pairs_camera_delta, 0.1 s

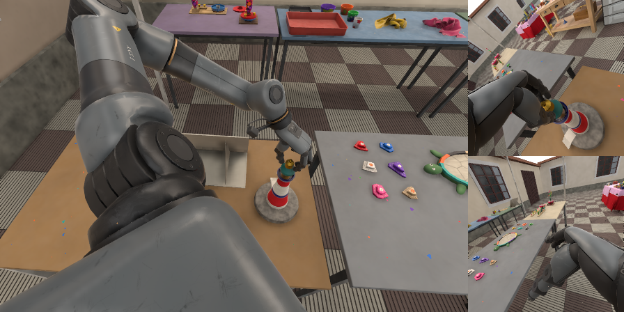R 503 375 219, 7 -17 98, 100 0 -7, 96, tips 17 -13 122, 29 106 123, 6 107 125, -18 107 121. L 166 20 629, 1 61 79, -90 -35 27, 29, tips 16 -24 124, 26 -69 125, 6 -69 124, -13 -40 66. Base. Head 56 52. Camera 777, 0 -62 -79

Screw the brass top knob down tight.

R: position x=+0 y=+0 z=+0 | L: position x=+1 y=+1 z=+0 rotation rx=+0.0 ry=+0.8 rz=+1.0 grip=-11 thumb thumb_x=+0 thumb_y=-5 thumb_z=+0 index index_x=-1 index_y=+6 index_z=+0 middle middle_x=+0 middle_y=+5 middle_z=+0 ring ring_x=+0 ring_y=+0 ring_z=+0 | base forward=+0 left=+0 turn_left=+0.0
